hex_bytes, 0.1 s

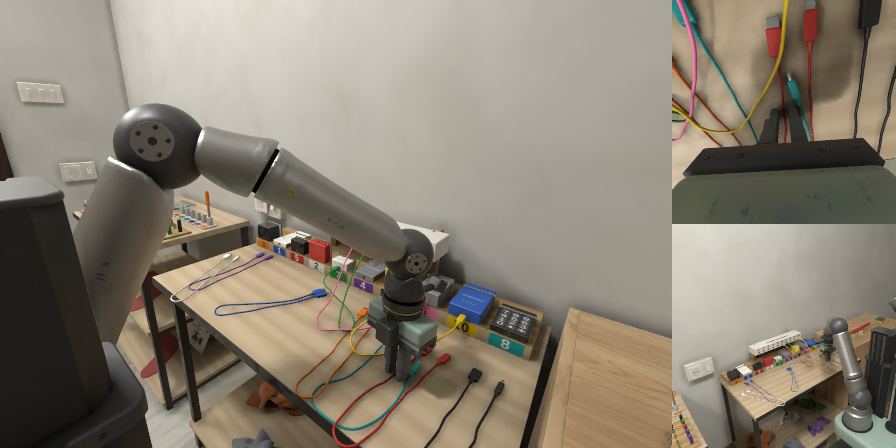R 114 411 431, 0 100 0, 63 0 -77, 14. Base. Camera 423, 1 31 95, 100 -2 0

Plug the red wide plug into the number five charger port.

7FB7FD8077FC80D7F0FFF800800800
